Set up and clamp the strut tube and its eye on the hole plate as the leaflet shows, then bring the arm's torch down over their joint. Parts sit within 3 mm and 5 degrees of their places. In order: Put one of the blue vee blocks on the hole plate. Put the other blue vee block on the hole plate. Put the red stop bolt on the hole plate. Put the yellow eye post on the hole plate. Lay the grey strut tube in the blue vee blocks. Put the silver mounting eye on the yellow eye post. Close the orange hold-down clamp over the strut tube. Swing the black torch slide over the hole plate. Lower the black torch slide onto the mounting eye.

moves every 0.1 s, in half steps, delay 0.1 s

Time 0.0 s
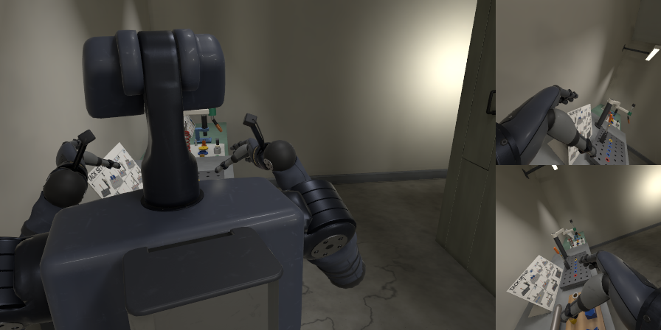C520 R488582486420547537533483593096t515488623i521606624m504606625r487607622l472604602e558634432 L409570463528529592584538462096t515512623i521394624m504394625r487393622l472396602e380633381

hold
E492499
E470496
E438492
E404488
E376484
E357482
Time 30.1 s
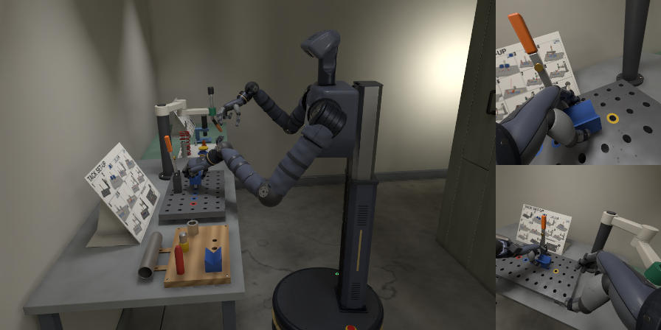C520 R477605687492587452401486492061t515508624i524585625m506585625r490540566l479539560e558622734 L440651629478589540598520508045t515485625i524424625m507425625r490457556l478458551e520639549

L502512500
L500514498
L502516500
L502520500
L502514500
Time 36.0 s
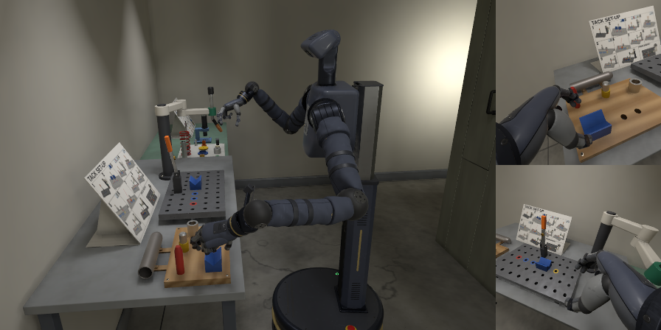C520 R477605686492587452401486492061t515508624i524585625m506585625r490540566l479539560e558622734 L474649480485588545599514506067t515494625i524412625m507412626r490460566l479461560e576622490

L493540520498498502500t501484499i500509500m500509499r500500498l500500498
L497540520t500506500i501498500m500497501r500500501l500500501
L499536520
L499534516t499509500i500495500
L498524510t499504500m500498500
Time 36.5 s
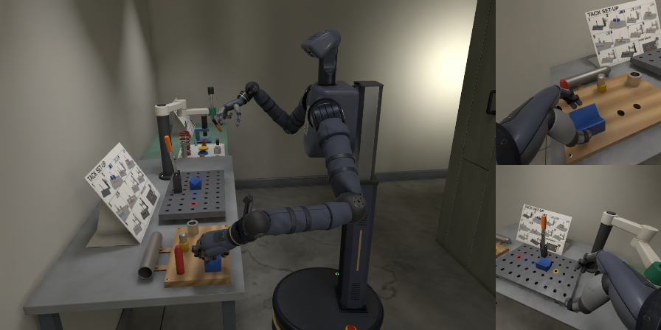C520 R477605687492587452401486492061t515508624i524585625m506585625r490540566l479539560e558622734 L473659486484588544599514506057t516489625i524417625m507416626r490460566l479461559e577627494

L500516508t500501500
L500512506
L500506504
hold
hold
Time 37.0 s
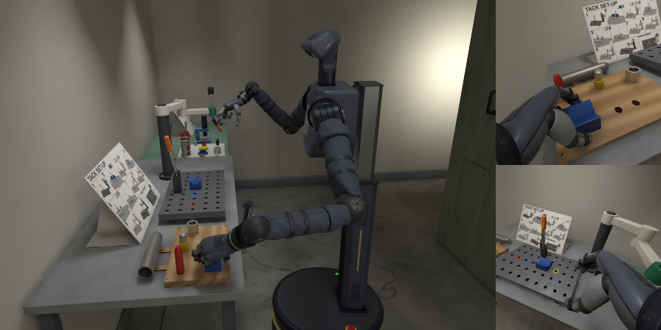C520 R477605687492587452401486492061t515508624i524585625m506585625r490540566l479539560e558622734 L472663488484588544599515507062t515492625i524415625m507414626r490460566l479461560e577629496

Lt500497500i500504500m500505500
Lt500489500i500512500m500512500
Lm500512500
Lt500489500i500510500m500507500
Lt500500499i500501499m500501499
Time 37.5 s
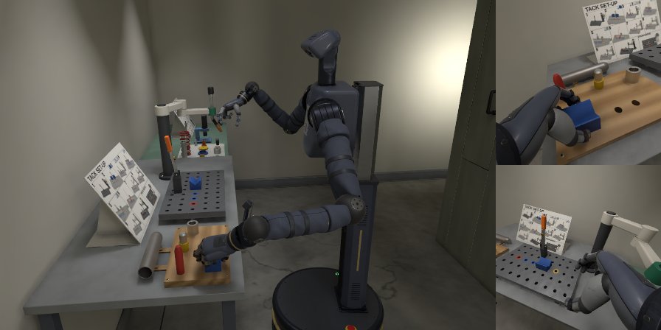C520 R477605687492587452401486492061t515508624i524585625m506585625r490540566l479539560e558622734 L472663488484588544599515507047t515486625i524423626m507424626r490460566l479461560e577629496

Lt501484497i499509498m499508497r500500499l500500499
Lt502467491i498517496m499516494r500500497l501500497
Lt504455484i498523494m499522492
Lt504457485r500500497
Lt504455484i498525494m499523492r500500497l501500498
Lt504456484l500500498
Lr500500497l500500498
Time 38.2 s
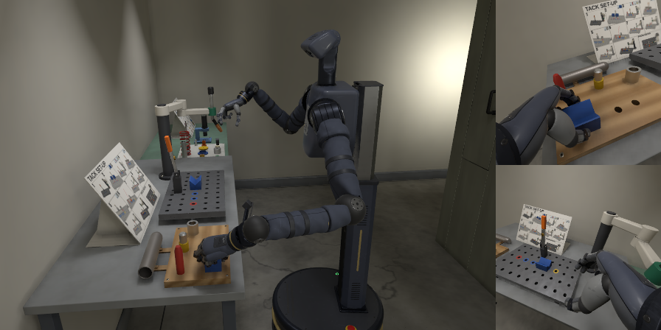C520 R477605686492587452401486492061t515508624i524585625m506585625r490540566l479539560e558622734 L473664488484588544599514507044t516484624i524424625m506425625r490460562l479461556e577629496

Lt503457485i497524494m500522492r500500497l500500498
L500496500t503461487i498521494m500520493l500499498
L500472500t502463488i498520495m500518494r500499497l500499498
L498442502t502464490i498519496l500499498
L497416512t503465490i498518496m499517495
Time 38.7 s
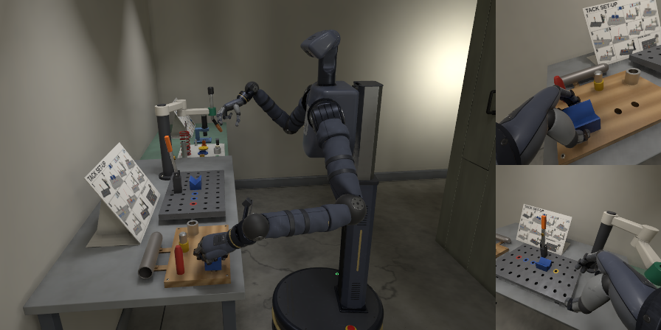C520 R477605686492587452401486492061t515508624i524585625m506585625r490540566l479539560e558622734 L472660487484588544599514507044t515485624i524425625m506426625r490459558l479460553e577628495

R502500502 L497406528i498517496m499516495r499499499l500499499e505468474
L491428560t504466491
L486460587t504467491r499498499l500499499
L483486603
L483494605
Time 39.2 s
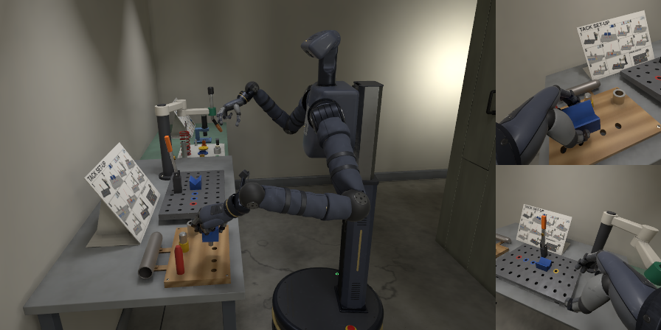C520 R477605686492587452401486492061t515508624i524585625m506585625r490540566l479539560e558622734 L470644502484589543599514507044t514485624i523425625m506426625r490458556l478458551e578623491

L483498607t504465491
L483498607
L483498605t505464490i499518496m500517494
L483500605
L483500605
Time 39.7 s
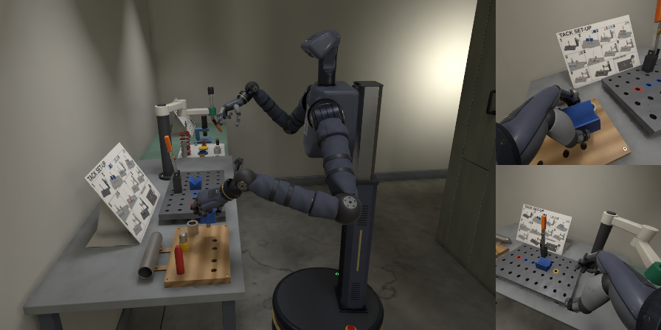C520 R477605686492587452401486492061t515508624i524585625m506585625r490540566l479539560e558622734 L465644530484589543599514507044t514485624i524425625m506426625r490457556l478458551e573626493

L483498605
L483496605e448542548
L483498607
L483498607
L483500605
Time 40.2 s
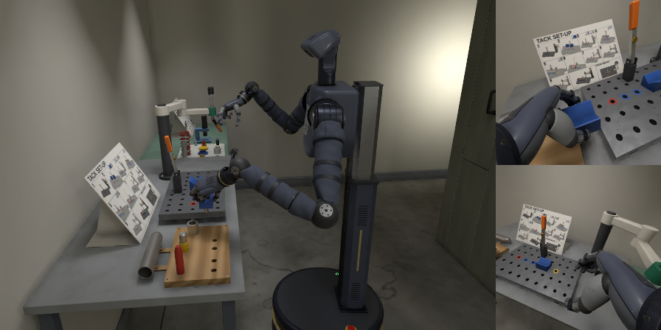C520 R477605686492587452401486492061t515508624i524585625m506585625r490540566l479539560e559622734 L460644559484589544599514507044t515485624i524425625m507426625r490457556l478458551e560636504

L481500603
L477502603
L471506601
L463510598
L456514594
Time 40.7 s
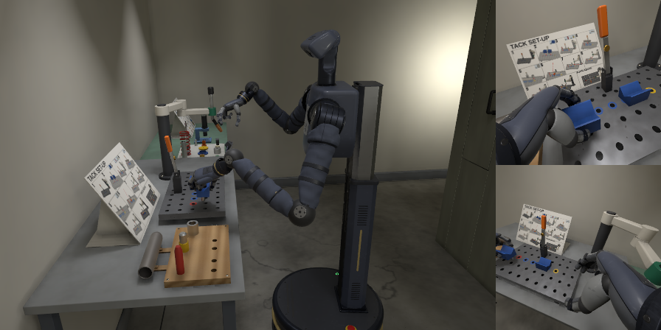C520 R477605687492587452401486492061t515508624i524585625m506585625r490540566l479539560e559622734 L453646586484589544599514507044t515485624i524425625m507426625r490457556l478458551e545644523

L452516586
L457516566
L464512544
L479506521
L492502508
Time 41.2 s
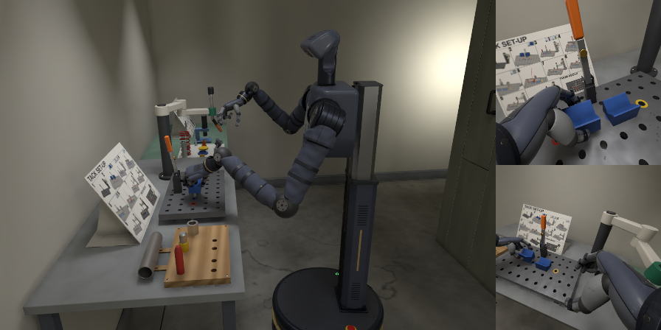C520 R477605687492587452401486492061t515508624i524585625m506585625r490540566l479539560e559622734 L442650604484589544599514506044t515485624i524425625m507426625r490457556l478458551e533646540

hold
L500502500t505464490m499516495
hold
hold
L502498498
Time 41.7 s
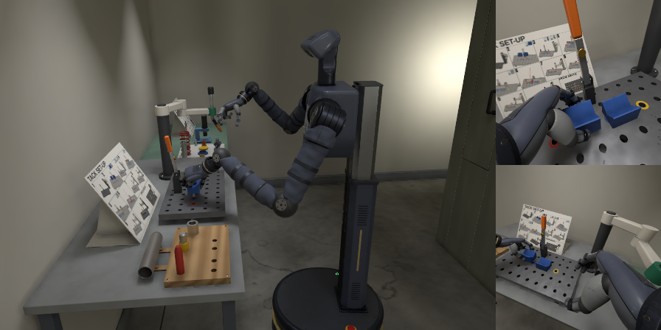C520 R477605687492587452401486492061t515508624i524585625m506585625r490540566l479539560e559622734 L441651605484589544599515507044t515485624i524425625m506426625r490457556l478458551e533646541

hold
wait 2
L498498498498498496500
L498500496498498492500
L498500498
L500502498
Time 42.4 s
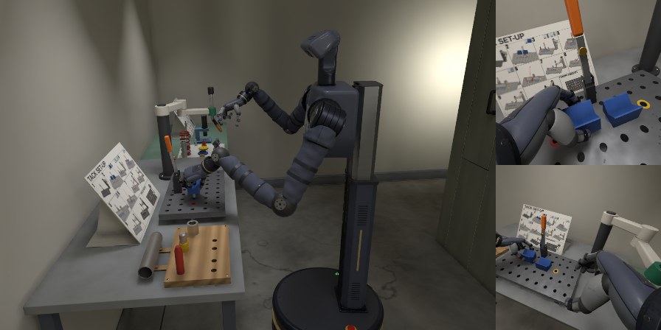C520 R477605687492587452401486492061t515508624i524585625m506585625r490540566l479539560e559622734 L441652604487589543599511507044t515485624i524425625m506426625r490457556l478458551e532645542

L500506500
L502512498
L502516500
L500516500
L502520500
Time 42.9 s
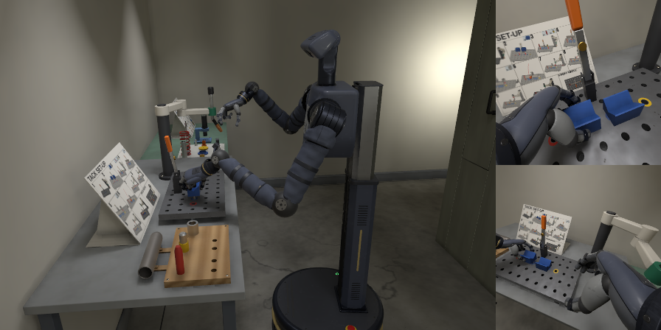C520 R477605687492587452401486492061t515508624i524585625m506585625r490540566l479539560e559622734 L441655604487589543599511507044t515485624i524425625m506426625r490457556l478458551e533646541

L502514498
L502506498
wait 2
L500500500t502481497i498509498m500508498
Lt501500500i500501500m500501500
Lt500501500i500498500m500498500
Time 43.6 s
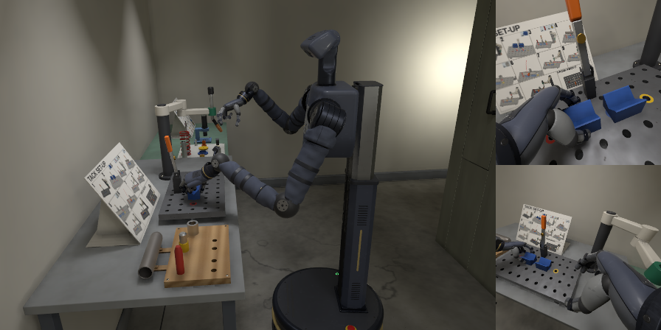C520 R477605687492587452401486492061t515508624i524585625m506585625r490540566l479539560e559622734 L441658604487589543599511507044t515485625i524425625m506426625r490457556l478458551e534646541

Lt500502500i501497500m500497500
Lt500503500i500496500m500496500
Lt500506499i500493500m500493500r500501502l500501501
Lt500503500i500496500r501503503l501503503
Lt499500500i500498500r500502506l500501504
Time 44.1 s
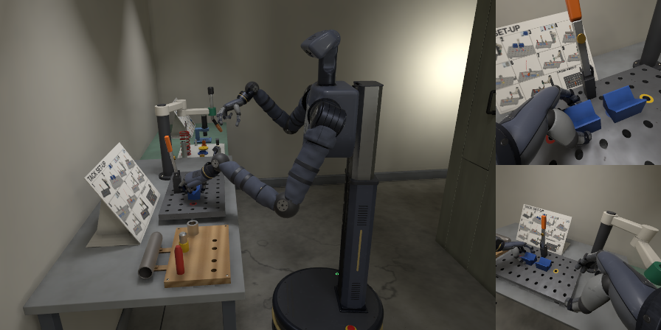C520 R477605687492587452401486492061t515508624i524585625m506585625r490540566l479539560e559622734 L441658604487589543599511507054t515490624i524420625m507421626r490457556l478458551e534646542

L502486492t500502500i499496500m500495500r500501504l501501503
L503462480t500501500r500500503l501500506
L504446460500498498500t500494500i500505500m500505500r500500505l501501505
L505448438500496498500t500494500i500505500m500505500
L508460418500492496500m500505500
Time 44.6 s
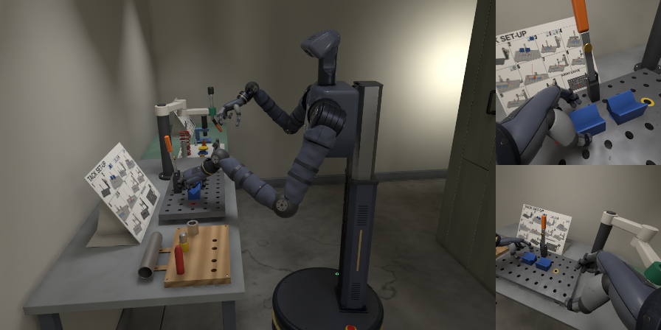C520 R477605687492587452401486492061t515508624i524585625m506585625r490540566l479539560e559622734 L441651600487589543599511508061t515492624i524416626m507415626r490460563l479461558e533645539

L510474402502490496500t500496500i500504500m500505500
L511484394502490496500t500496500
L511488392500490494500t500497500i500502500m500502500
L511488394500488494500t501484498i499508499m500508498r500500498l500500498
L509486394500488494500t500497500i500503500m500502500r501500500l500499500
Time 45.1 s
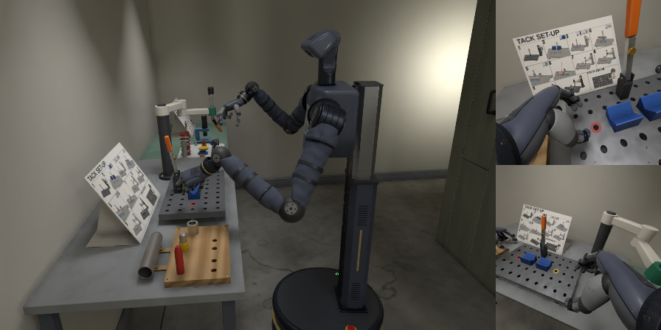C520 R477605686492587452401486492061t515508624i524585625m506585625r490540566l479539560e559622734 L444644574486589543598507517046t515484624i524423626m507423626r490460566l479461559e537642524

L511486394500488496500t500502500i500499500m500499500r500500501l500500501
L511486392500488496500t499507501l500500501
L511488392502488494500
L509488394502488494500
L511488394500488496500
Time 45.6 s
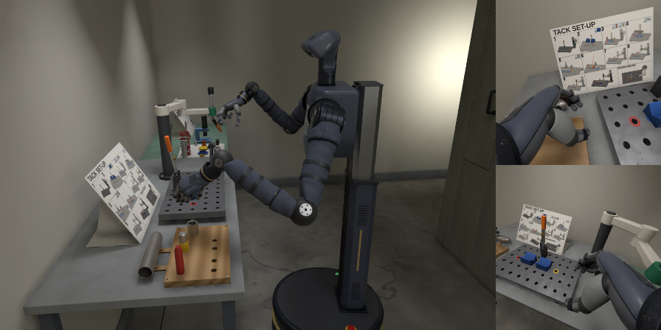C520 R477605687492587452401486492061t515508624i524585625m506585625r490540566l479539560e559622734 L447640546485589542596503528043t515482624i524424625m507424625r490460566l478461560e545637510

L511486394500490496500
L511488394500490494500
L509490392500488494500
L509492392500486494500
L509492394500488496500
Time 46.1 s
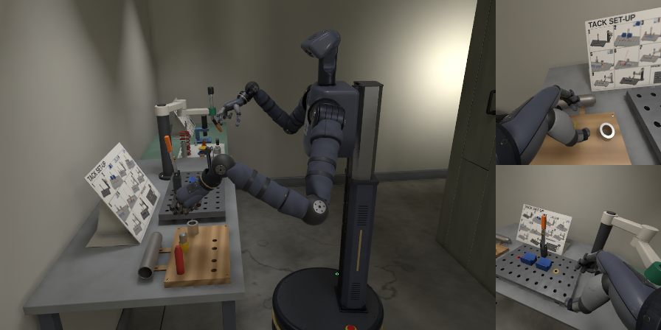C520 R477605687492587452401486492061t515508624i524585625m506585625r490540566l479539560e559622734 L450637518485590542593498537044t515483625i524423625m507424625r490460566l478461560e551631500

L511496394500490500500
L511500392500490504500
L511502392500492508500
L511506396500494508500
L508508408498494508500
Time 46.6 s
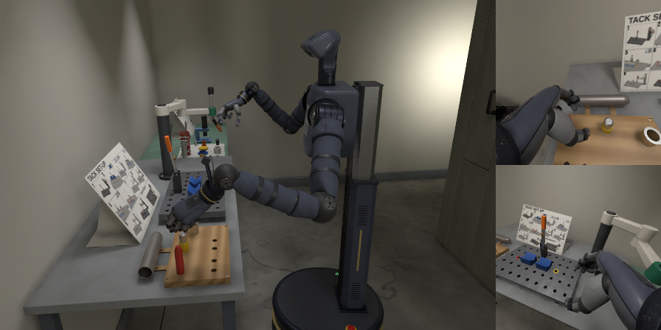C520 R477605687492587452401486492061t515508624i524585625m506585625r490540566l479539560e559622734 L452636489480589541589499546044t515483625i524423625m507424625r490460566l478461560e556626495

L507506428498494506500
L504504452500496504500
L501502478500498502500
L500500492
L500502498
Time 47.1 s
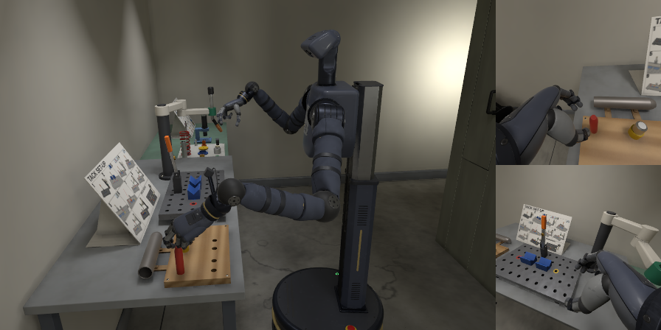C520 R477605686492587452401486492061t515508624i524585625m506585625r490540566l479539560e559622734 L454638473474588540587503549044t515483625i524423625m507424625r490460566l478461560e557624493

hold
hold
hold
L494516508t500497500i500503500m500503500
L487530513t500492499r500500499
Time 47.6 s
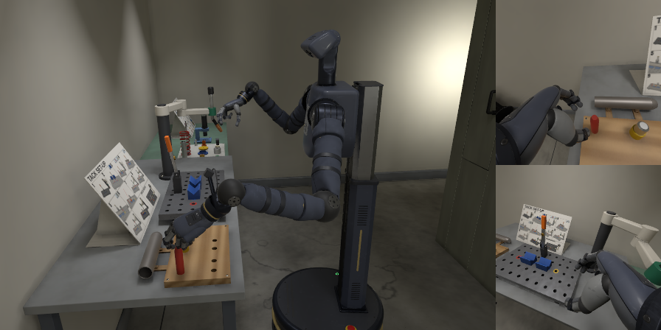C520 R477605686492587452401486492061t515508624i524585625m506585625r490540566l479539560e559622734 L454638472474588539587503549044t515483625i524423625m507424625r490460566l478461560e557624493

L485538517t500498500i500503500
L487538517
L489538518t500502500
L489536516
L491530514r500500501
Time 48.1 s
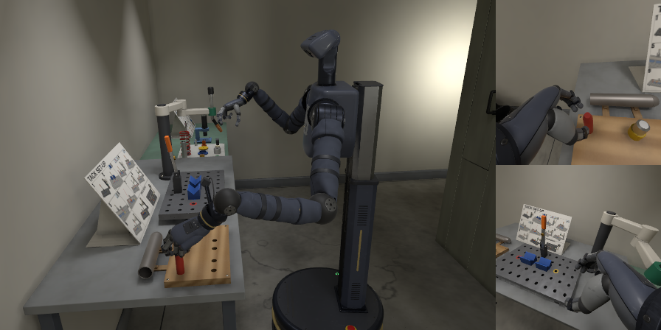C520 R477605687492587452401486492061t515508624i524585625m506585625r490540566l479539560e559622734 L450647476475588540587503549038t515479624i524427625m507426625r490460566l478461559e556628496

L494522510
L496514508
L496512506
L498506504500500502500
hold
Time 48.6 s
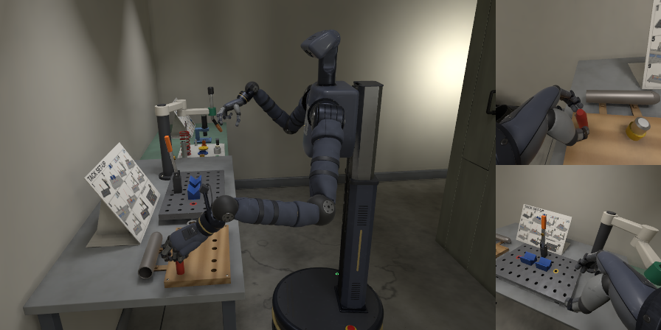C520 R477605687492587452401486492061t515508624i524585625m506585625r490540566l479539560e559622734 L449653479474588539587503549038t515479624i524427625m507426625r490460566l478461559e555630499

hold
Lt500496500i500504500m500504500
Lt500489500i500512500m500512500
Lt500489500i500512500m500512500
Lt500499500i500501500m500501500
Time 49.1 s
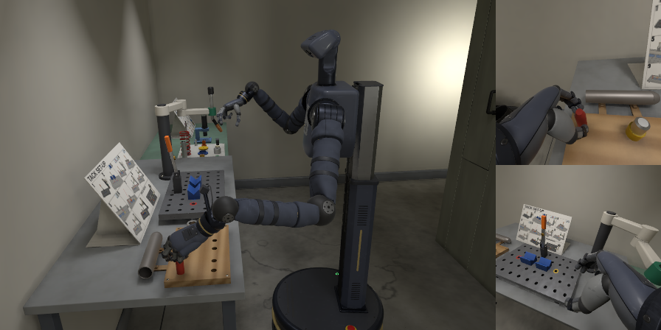C520 R477605687492587452401486492061t515508624i524585625m506585625r490540566l479539560e559622734 L449653479474588539587504549024t515473624i524434626m507434626r490460566l478461559e556631499

Lt501492498i499503499m499503498r500500498l501500499
Lt502482494i499507497m499507496r500500497l501500497
Lt502476491i498512496m499511495r500500497
Lt502479492r500500497l501500497
Lt502479492i498512496m500511496r500500497l501500498
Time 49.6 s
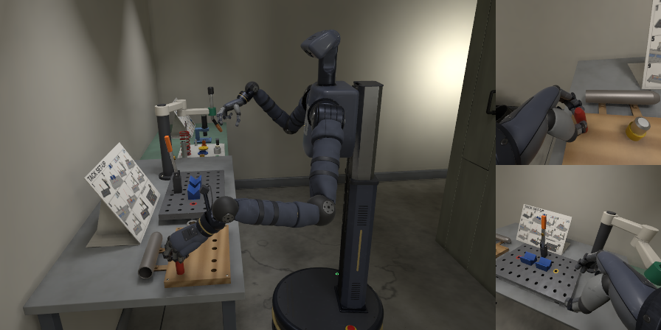C520 R477605686492587452401486492061t515508624i524585625m506585625r490540566l479539560e559622734 L449653479474588539587504549016t515468623i523437625m506437624r490460563l479461557e556631499

Lt502479493r500500497l500500498
Lr500500497l500500498
L500494500r500500497l500500498
L500470500
L500438504r500499498l500499498
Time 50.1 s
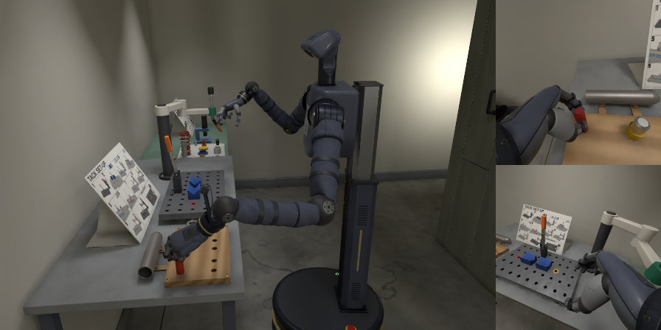C520 R477605686492587452401486492061t515508624i524585625m506585625r490540566l479539560e559622734 L449653479474588539587504549016t515468624i523438625m506437624r490460559l479461554e556631499

L505412520
L516406541
L527430571r499499499l500499499
L532460594
L529484609
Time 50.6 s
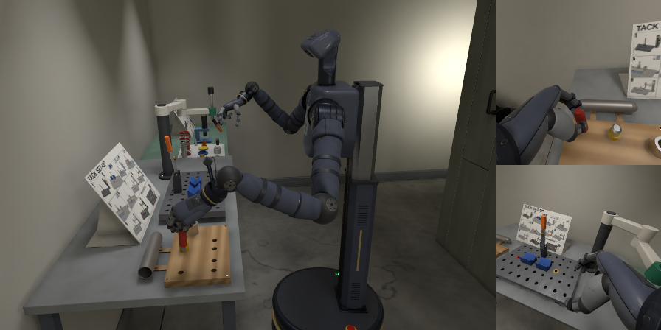C520 R477605686492587452401486492061t515508624i524585625m506585625r490540566l479539560e559622734 L452634490474588539587504549016t515468624i523438625m506437624r490459557l478459552e557627496

L521490613i499511497r500499499l500499499
L509494615
L499498614
L491500614
L485502613
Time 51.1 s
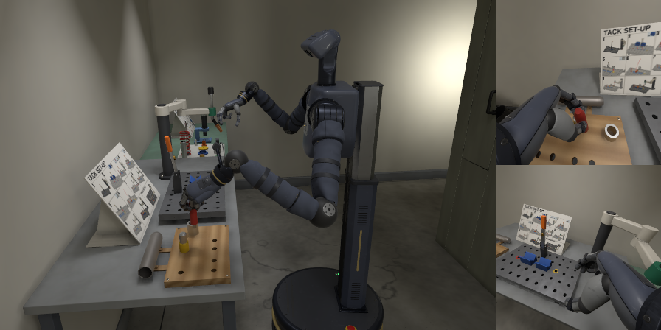C520 R477605686492587452401486492061t515508624i524585625m506585625r490540566l479539560e559622734 L455633520474588539587504549016t515468624i524438625m506437625r490458556l478458551e558634502

L481502613
L481502613
L481502613
L481504613
L481508613
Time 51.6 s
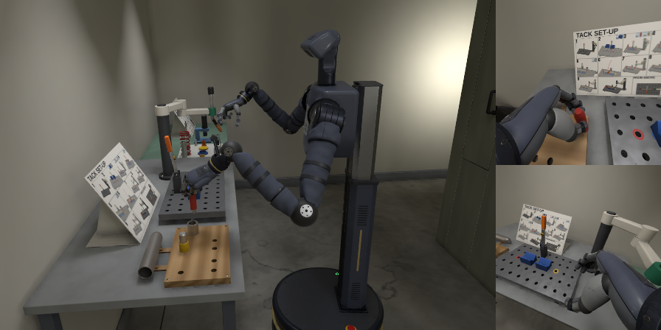C520 R477605686492587452401486492061t515508624i524585625m506585625r490540566l479539560e559622734 L450634550474588539587504549016t515468624i524438625m506437625r490458556l478458551e545639513

L481512611
L481516609
L481520603
L484520585
L489518564
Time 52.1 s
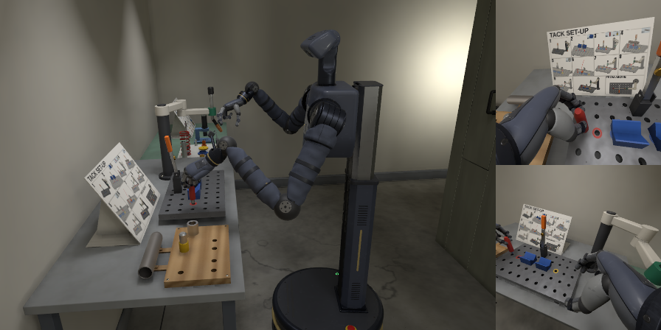C520 R477605687492587452401486492061t515508624i524585625m506585625r490540566l479539560e559622734 L444639579474588539587504549016t515468624i524438625m506437625r490458556l478458551e534643532

L494510536
L499504514
L500500500
L502502498
hold
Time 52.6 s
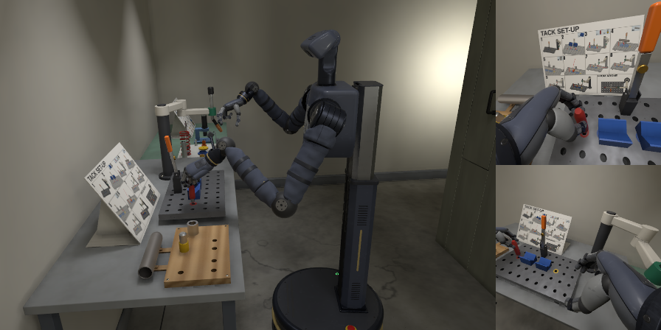C520 R477605686492587452401486492061t515508624i524585625m506585625r490540566l479539560e559622734 L443641585474588539587504549016t515468624i524438625m506437625r490458556l478458551e532644538

hold
hold
L502500500496500498500
L504502502494500498500
L504502502496500498500
L502504502
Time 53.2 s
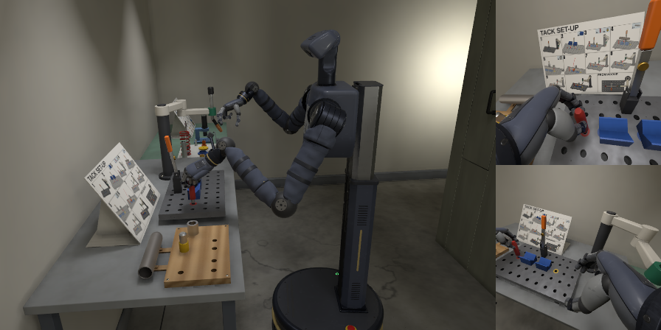C520 R477605686492587452401486492061t515508624i524585625m506585625r490540566l479539560e559622734 L443642586475589537587504549016t515468624i524438625m506437625r490458556l478458551e532644538

L500508500
L502512500
L502514498
L502516500
L500516500
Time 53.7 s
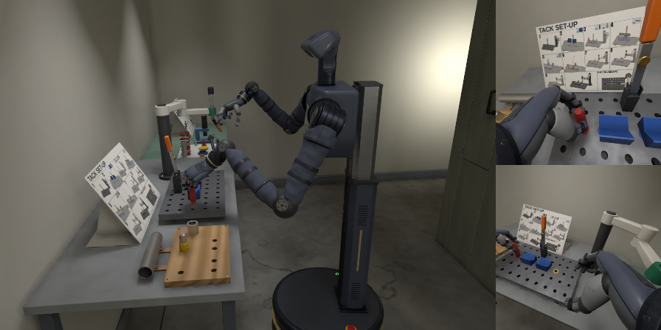C520 R477605687492587452401486492061t515508624i524585625m506585625r490540566l479539560e559622734 L443645586475590537587504549016t515468624i524438625m506437625r490458556l478458551e533645538

L502514500
hold
Lt504479492i497511495r500499499
hold
hold
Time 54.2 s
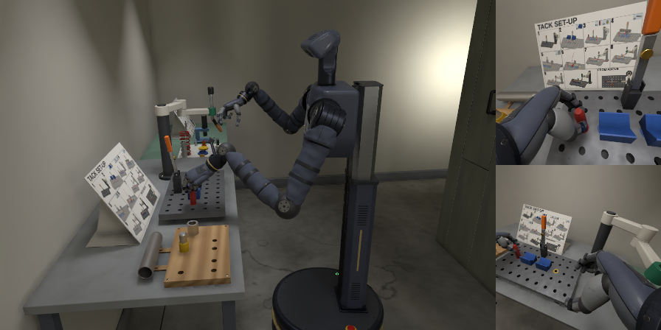C520 R477605687492587452401486492061t515508624i524585625m506585625r490540566l479539560e559622734 L444648586475590537587504549016t515468624i524438625m506437625r490458556l478458551e534646538

L500502500t503484495i499509498m500508497
Lt501494498i500503499m500503499
Lt499501500i500499500m500499500
Lt499502500i500498500m500498500
Lt499503500i500497500m500497500
